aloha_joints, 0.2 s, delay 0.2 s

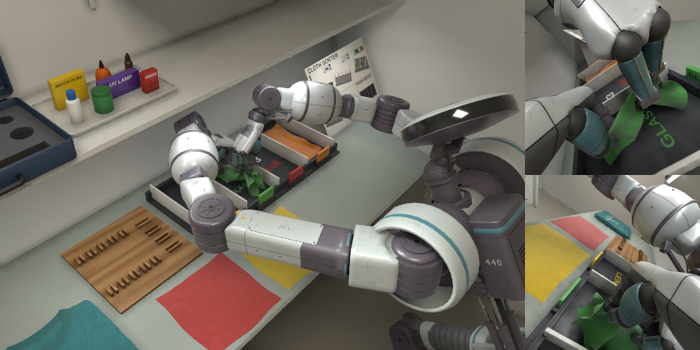R joints 113 28 -71 85 101 -73 -39, 781 40 99, 0 0 -100, -3 100 0, 0, tips 19 48 155, 31 60 154, 6 63 154. L joints 118 28 -84 65 114 -68 -57, 887 54 47, 0 0 -100, -4 100 0, 0, tips 21 -48 152, 29 -66 154, 6 -64 153. Torso joints 309. Base. Camera -143 965 1131, 53 -57 -63, -72 -69 2
[2.065, 0.494, -1.464, 1.142, 1.991, -1.189, -0.995, 0.00, 0.021, -0.048, 0.152, 0.029, -0.066, 0.154, 0.006, -0.064, 0.153, 1.972, 0.487, -1.244, 1.489, 1.758, -1.269, -0.674, 0.00, 0.019, 0.048, 0.155, 0.031, 0.060, 0.154, 0.006, 0.063, 0.154, 0.309, 0.000, 0.000, 0.000]

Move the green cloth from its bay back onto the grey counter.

[2.094, 0.474, -1.474, 1.105, 2.014, -1.206, -1.003, 0.00, 0.024, -0.072, 0.143, 0.029, -0.050, 0.148, 0.007, -0.060, 0.151, 1.977, 0.483, -1.241, 1.480, 1.761, -1.275, -0.677, 0.00, 0.024, 0.081, 0.142, 0.028, 0.043, 0.146, 0.007, 0.056, 0.150, 0.310, 0.000, 0.000, 0.000]
